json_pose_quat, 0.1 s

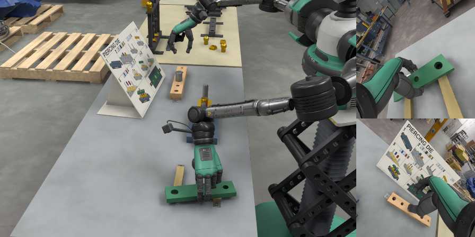R 497 -396 210, -1 1 -100, 98 -19 -1, 38, tips 15 20 125, 24 73 125, 6 73 125, -10 41 66, -22 39 60. L 540 271 27, 0 0 -100, 0 -100 0, 47, tips 15 -16 124, 24 -77 125, 6 -77 125, -10 -40 64, -21 -39 58. Base. Camera 732 1115 782, -13 -85 -51, -99 14 0
{"right": {"position": [0.497, -0.396, 0.210], "rotation": [0.004, -0.770, -0.638, 0.000], "gripper": 0.038, "thumb": [0.015, 0.020, 0.125], "index": [0.024, 0.073, 0.125], "middle": [0.006, 0.073, 0.125], "ring": [-0.010, 0.041, 0.066], "little": [-0.022, 0.039, 0.060]}, "left": {"position": [0.540, 0.271, 0.027], "rotation": [0.001, -1.000, -0.001, -0.002], "gripper": 0.047, "thumb": [0.015, -0.016, 0.124], "index": [0.024, -0.077, 0.125], "middle": [0.006, -0.077, 0.125], "ring": [-0.010, -0.040, 0.064], "little": [-0.021, -0.039, 0.058]}, "base": [0.000, 0.000, 0.000]}

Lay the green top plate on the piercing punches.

{"right": {"rotation": [0.005, -0.770, -0.638, 0.000], "index": [0.024, 0.074, 0.125], "little": [-0.021, 0.039, 0.060]}, "left": {"position": [0.540, 0.271, 0.037], "rotation": [0.001, -1.000, 0.008, -0.002], "gripper": 0.031, "thumb": [0.018, -0.052, 0.114], "index": [0.022, -0.058, 0.121], "middle": [0.006, -0.058, 0.120], "ring": [-0.010, -0.040, 0.061], "little": [-0.020, -0.039, 0.056]}}
